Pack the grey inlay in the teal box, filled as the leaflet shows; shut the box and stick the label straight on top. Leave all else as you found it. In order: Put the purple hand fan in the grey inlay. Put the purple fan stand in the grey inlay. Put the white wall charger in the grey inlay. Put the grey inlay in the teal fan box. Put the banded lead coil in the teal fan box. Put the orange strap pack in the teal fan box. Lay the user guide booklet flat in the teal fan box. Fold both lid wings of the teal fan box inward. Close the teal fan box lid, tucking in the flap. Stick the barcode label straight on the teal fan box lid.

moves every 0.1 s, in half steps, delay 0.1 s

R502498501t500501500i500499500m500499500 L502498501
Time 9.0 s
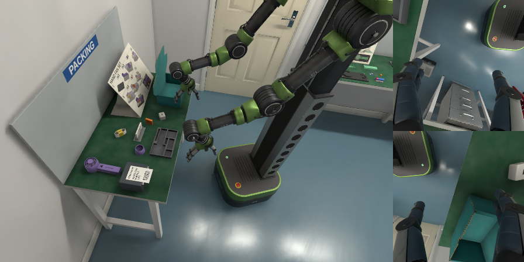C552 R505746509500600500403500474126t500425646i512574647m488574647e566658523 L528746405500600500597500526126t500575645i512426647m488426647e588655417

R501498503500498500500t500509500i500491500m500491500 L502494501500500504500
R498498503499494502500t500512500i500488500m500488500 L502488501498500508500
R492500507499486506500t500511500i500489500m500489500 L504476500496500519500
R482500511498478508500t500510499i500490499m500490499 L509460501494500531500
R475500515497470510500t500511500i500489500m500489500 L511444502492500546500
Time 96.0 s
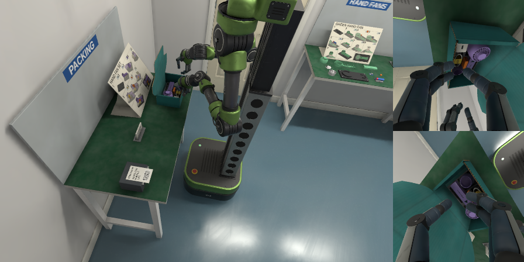C552 R491724553474595518572532438021t500481644i512520646m488520646e593694571 L497740520475582552405470502016t500517646i512484646m488484647e555693410

R470442365488478489500t500510497i500492498m500492498 L534502453528502516500
R471444370486476488500t500498501i500499501m500500501 L522502474517502510500
R471450375488474489500m500502501
R469460378487474490500
R467472381487474490500
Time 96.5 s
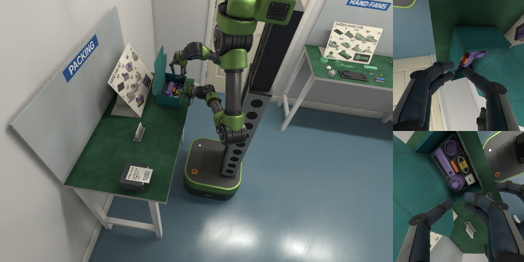C552 R485714525479598506584521449022t500480645i512519647m488519646e571700562 L501740514470573562407463498016t500517646i512484646m488484647e555687399

R461486387486476492500i500501500
R456504392487476495500
R448520394485478498500
R443536395487478499500
R435550397486480501500 L502500501
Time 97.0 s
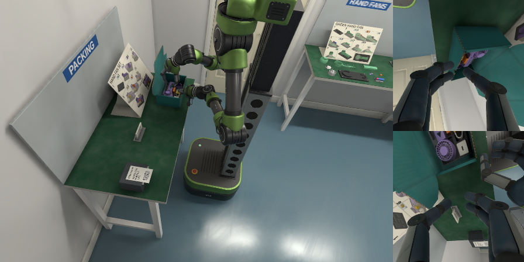C552 R475715501483598494592513463024t500479645i512520647m488520646e557701550 L501740514470573562407463499016t500517646i512484646m488484647e555687399

R429564399486482501500
R424572400488482500500
R420576403489484498500
R418576406492484498500
R415574407493486496500
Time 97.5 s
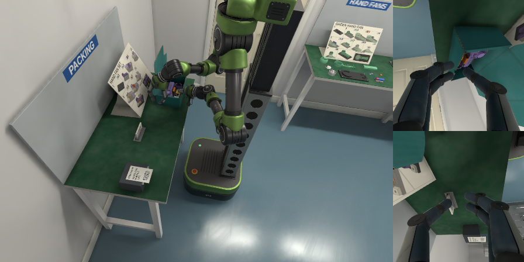C552 R458730479486598485596509474024t500479645i512520647m488520646e545698539 L501740514470573562407463498016t500517646i512484646m488484647e555687399

R413570406495486493500
R412564405496486491500
R418558411497486489500
R429550424499488490500
R449540445501490491500
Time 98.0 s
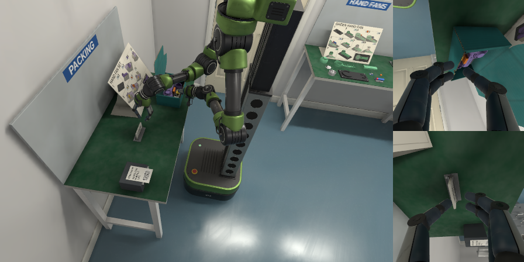C552 R440744459496598483599501484024t500479645i512520647m488520646e525688523 L501740514470573562407463498016t500517646i512484646m488484647e555687399

R471530470
R488522489
R498514499
hold
R502502501
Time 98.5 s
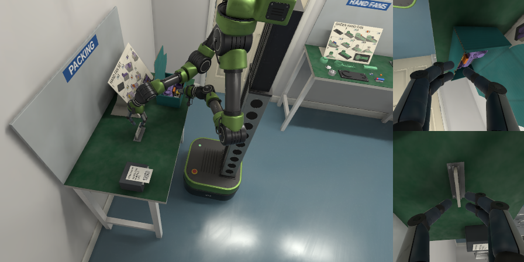C552 R436749455499599483599499487024t500479645i512520647m488520646e520683518 L501740514470573562407463499016t500517646i512484646m488484647e555687399

R502502501
hold
hold
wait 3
R502496504
L502498504
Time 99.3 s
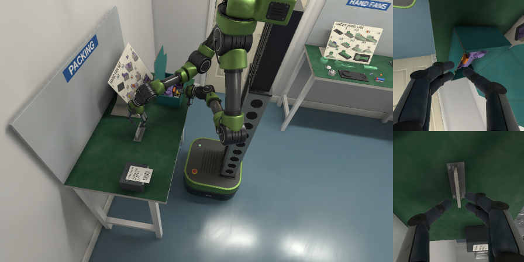C552 R436749455498599483599499487024t500479645i512520647m488520646e520683518 L501740514470573562407463499016t500517646i512484646m488484647e555687399

hold
hold
hold
R502502501t500503500i500497500m500496500
R502508501t500504499i500496499m500497499
R502518501t500503500i500497500m500497500
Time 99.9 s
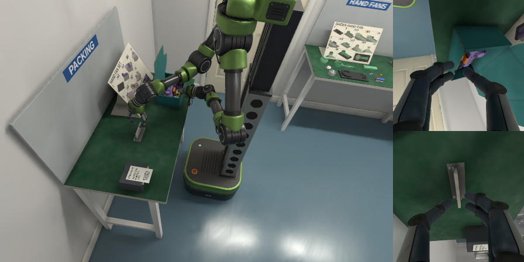C552 R436749455498599483599499487020t500481645i512518647m488518646e520683518 L501740514470573562407463499016t500517646i512484646m488484647e555687399

R502526504t500505498i500496498m500497499
R501534503t500510497i500492498m500493498
R501538503t500501500i500499500m500499500
R502534501t500503500i500497500m500498500
R502524501t500494502i500504501m500503501
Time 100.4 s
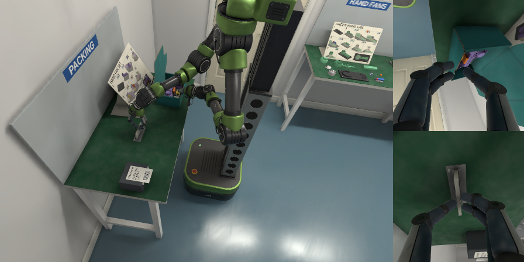C552 R436757455499599483599499487010t500487644i512513646m488514645e518682517 L501740514470573562407463499016t500517646i512484646m488484647e555687399

R502512501499500502500i500503501m500502501
hold
R503500502
Rt500503500i500497500m500497500
Rt500504500i500495500m500496500
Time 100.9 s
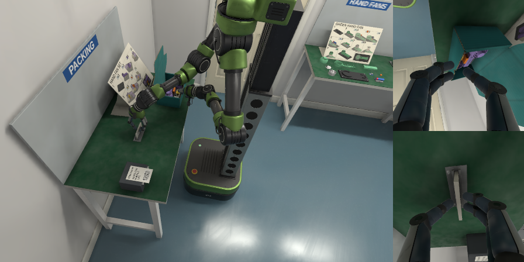C552 R436758455498598483599500487015t500483645i512515646m488516646e518681517 L501740514470573562407463499016t500517646i512484646m488484647e555687399

Rt500504500m500496500
Rt500504500i500495500m500496500
Rt500504500i500495500m500496500
Rt500504500i500495500m500496500
Rt500499500i500500499m500495500
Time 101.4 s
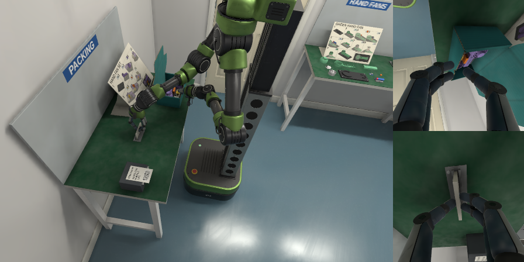C552 R436758455498598483599500487004t500488646i512510647m488510647e518681517 L501740514470573562407463499016t500517646i512484646m488484647e555687399

Rt500503499i500497499m500498499
Rt500511495i500492496m500493497
Rt500518491i500487494m500489494
Rt500519490i500485493m500487493
Rm500487494
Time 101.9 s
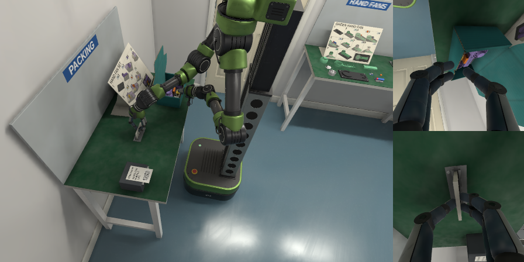C552 R436758455498598483599500487001t500490644i512509646m488509646e518681517 L501740514470573562407463499016t500517646i512484646m488484647e555687399

Rt500517492
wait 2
R502494501
R502488501
R502480501
R502470501
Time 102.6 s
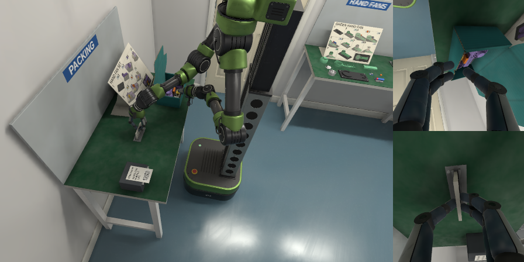C552 R436757455498598483599500487001t500490644i512509646m488509646e519682517 L501740514470573562407463499016t500517646i512484646m488484647e555687399

R502460501
R502450501
R503442502
R502436504
R502436504
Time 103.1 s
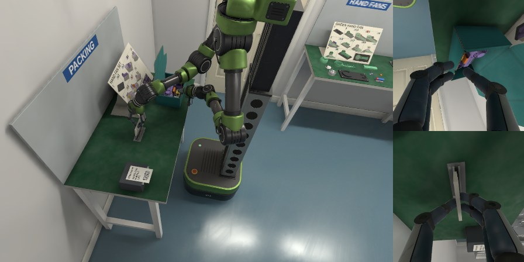C552 R436747455498598482599500487001t500490644i512509646m488509646e520683519 L501740514470573562407463499016t500517646i512484646m488484647e555687399

R502442501
R502456501
R502470501
R502482501
hold
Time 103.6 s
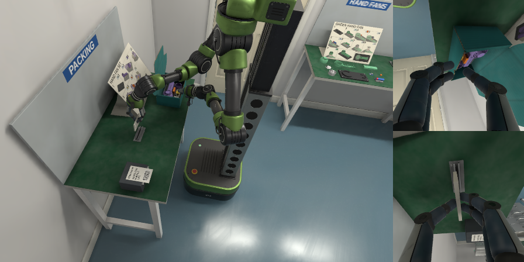C552 R436738455498598483599500487001t500490644i512509646m488509646e520683519 L501740514470573562407463499016t500517646i512484646m488484647e555687399

hold
hold
hold
B495497500
B486491501
B475485502
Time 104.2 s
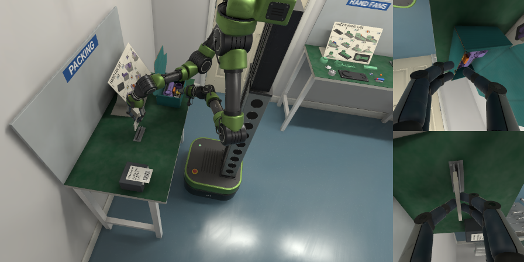C552 R438738456498598483599499487001t500490644i512509646m488509646e523683520 L503740515471573562407464498016t500517646i512484646m488484647e557687400

B466480503
B458475504
B451470505
B446468505
B444466505
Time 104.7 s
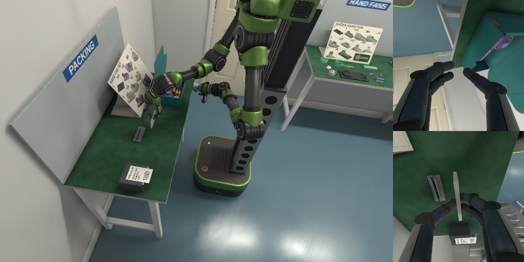C552 R465738464498598483599500488001t500490644i512509646m488509646e548684529 L528740524469573562407463497016t500517646i512484646m488484647e583687409

B443466505
Rt500516492m500486493 B444466505
L502500501 B446468504
B451470504
B457474504
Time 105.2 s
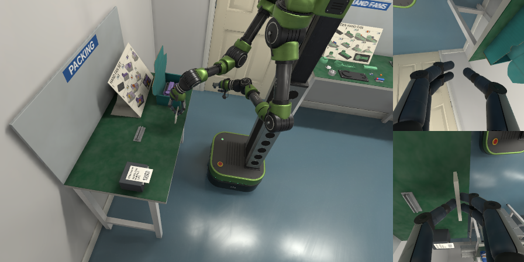C552 R497738475498598483599500490001t500490644i512509646m488509646e578683541 L560740536468573561407463495016t500517646i512484646m488484647e617687422

B465479503
B474485502
B484491501
hold
hold
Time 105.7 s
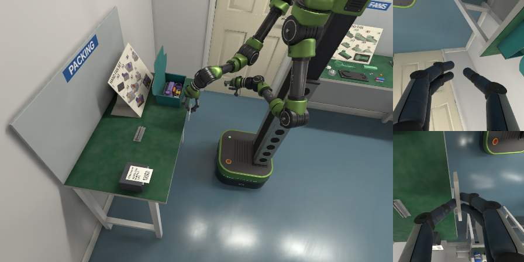C552 R510737479498598482600500491001t500490644i512509646m488509646e591683546 L573739541468573561407463495016t500517646i512484646m488484647e630687427

R495502501 B500500500
R490498510
R484492523501500498500
R466484543502498497500
R442484561505498496500
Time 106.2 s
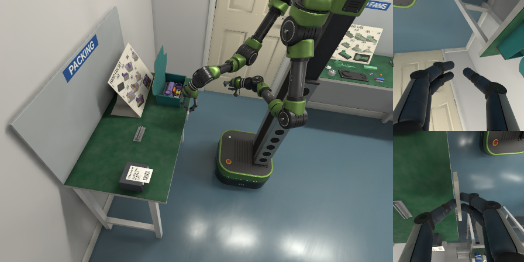C552 R507737482500599483600499491001t500490644i512509646m488509646e590683547 L572740541468573561407463495016t500517646i512484646m488484647e630687427

R415480583505498496500
R405478600505498496500
R410474616502498501500
R425472630500498507500
R441474637497498517500
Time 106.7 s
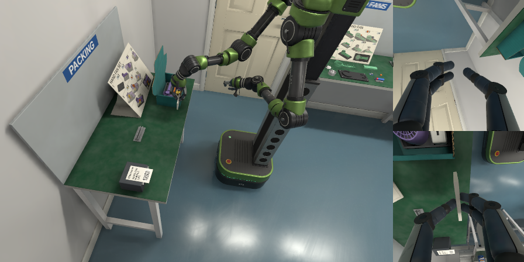C552 R488733503501599486600498492001t500490644i512509646m488509646e580680554 L572740541468573561407463495016t500517646i512484646m488484647e630687427

R454476642495498525500
R469488641494500534500
R478496638496500539500
R483508624497502542500
R484514616500504539500
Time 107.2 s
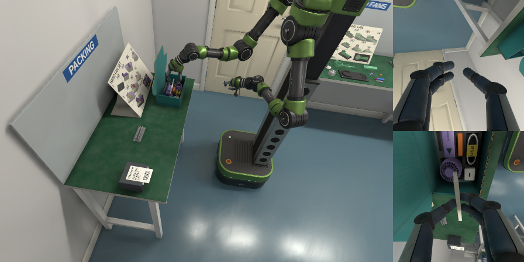C552 R480730532478596482598521493001t500490644i512509646m488509646e591690569 L572740541468573561407463495016t500517646i512484646m488484647e630687427

R478518610503506532500
R470520607505506524500
R466522598505504512500
R466528587504504505500
R477544560
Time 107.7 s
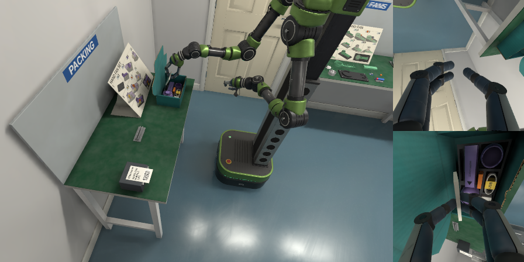C552 R474735554463592485593536490001t500490644i512509646m488509646e595693577 L572740541468573561407463495016t500517646i512484646m488484647e630687427

R488560537
R497572517502500501500
R500572507
R502558501
R503542499500500500500
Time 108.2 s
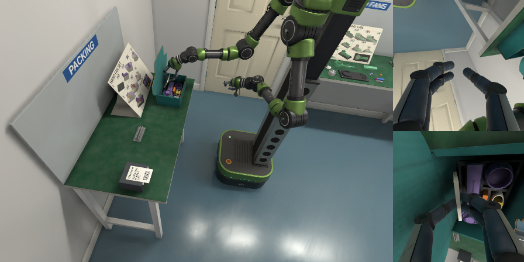C552 R471749559463592486593536490001t500490644i512509646m488509646e593693578 L572740541468573561407463495016t500517646i512484646m488484647e630687427

R503522499
hold
hold
hold
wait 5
R504500500504502498500
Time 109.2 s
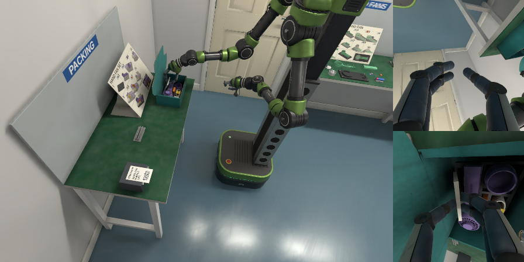C552 R472752558463592486593536490001t500490644i512509646m488509646e593692577 L572740541468573561407463495016t500517646i512484646m488484647e630687427

R508500498512504495500
R510502499517504494500
R508504498518504497500
R505508499513502498500
R503508499
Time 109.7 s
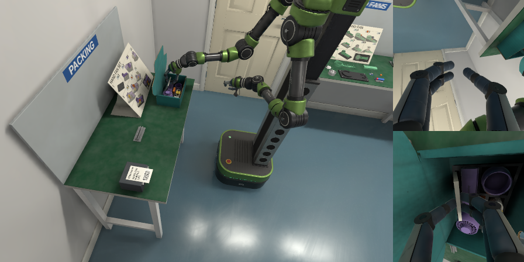C552 R473753558466594496594534491001t500490644i512509646m488509646e592692576 L572740541468573561407463495016t500517646i512484646m488484647e630687427

R501508498503500499500
R500504496
R501504494500500500500
R502504497495500501500
R502504501490500501500t500515493i500485493m500486493
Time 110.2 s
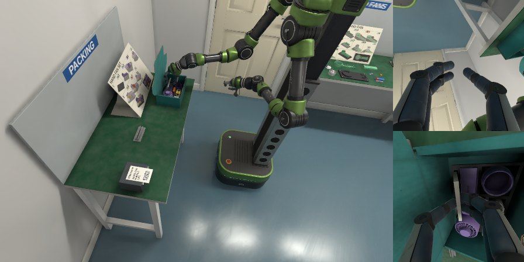C552 R473755557466594497594534492001t500490644i512509646m488509646e591692575 L572740541468573561407463495016t500517646i512484646m488484647e630687427

R502504508487500502500
R499504509488500500500
R498506508
R493506505
R491506504
